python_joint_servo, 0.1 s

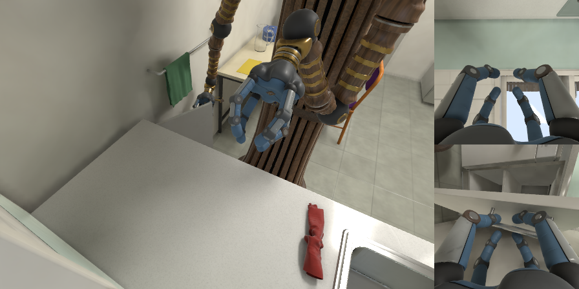R joints -62 -42 3 29 33 75 55, 132 -499 740, 83 36 -42, 55 -53 64, 41, tips 0 -30 179, 30 0 179, 0 31 179, -30 0 179. L joints -21 7 -8 141 -30 -93 -26, 632 109 1359, 86 12 -50, -45 65 -61, 48, tips 0 34 179, 34 0 179, 0 -34 179, -33 0 179. Torso joints 636. Camera 936 250 1701, -53 -40 -75, -61 79 0
right.servo_j([-1.074, -0.732, 0.047, 0.504, 0.573, 1.306, 0.952])
right.gripper.move(0.041)
right.move_thumb(0.000, -0.030, 0.179)
right.move_index(0.030, 0.000, 0.179)
right.move_middle(0.000, 0.031, 0.179)
right.move_ring(-0.030, 0.000, 0.179)
left.servo_j([-0.360, 0.117, -0.133, 2.459, -0.528, -1.623, -0.453])
left.gripper.move(0.048)
left.move_thumb(0.000, 0.034, 0.179)
left.move_index(0.034, 0.000, 0.179)
left.move_middle(0.000, -0.034, 0.179)
left.move_ring(-0.033, 0.000, 0.179)
torso.move(0.636)

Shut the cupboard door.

right.servo_j([-1.084, -0.699, 0.055, 0.461, 0.574, 1.310, 0.961])
right.gripper.move(0.042)
right.move_thumb(0.000, -0.031, 0.179)
right.move_index(0.031, 0.000, 0.179)
right.move_ring(-0.031, 0.000, 0.179)
left.move_middle(0.000, -0.034, 0.178)
left.move_ring(-0.034, 0.000, 0.179)
